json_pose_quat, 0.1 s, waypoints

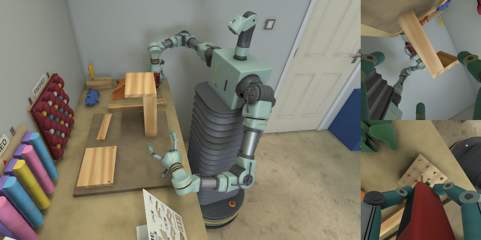R 329 -467 168, -5 -3 -100, -19 98 -2, 38, tips 0 -23 146, 26 15 146, -25 13 146. L 446 144 171, 4 -100 -3, 100 4 1, 128, tips 0 72 146, 62 -36 147, -62 -37 147. Base. Camera 653 827 900, -30 -72 -63, -94 33 6
{"right": {"position": [0.329, -0.467, 0.168], "rotation": [0.028, 0.094, -0.995, 0.011], "gripper": 0.038, "thumb": [0.000, -0.023, 0.146], "index": [0.026, 0.015, 0.146], "middle": [-0.025, 0.013, 0.146]}, "left": {"position": [0.446, 0.144, 0.171], "rotation": [0.503, 0.501, 0.515, -0.480], "gripper": 0.128, "thumb": [0.000, 0.072, 0.146], "index": [0.062, -0.036, 0.147], "middle": [-0.062, -0.037, 0.147]}, "base": [0.000, 0.000, 0.000]}

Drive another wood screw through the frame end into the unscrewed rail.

{"right": {"position": [0.329, -0.468, 0.174], "gripper": 0.023, "thumb": [0.000, 0.014, 0.122], "index": [-0.019, -0.011, 0.110], "middle": [0.019, -0.011, 0.111]}, "left": {"position": [0.446, 0.145, 0.171], "rotation": [0.504, 0.499, 0.514, -0.482], "gripper": 0.129, "index": [0.062, -0.037, 0.147], "middle": [-0.062, -0.037, 0.146]}}
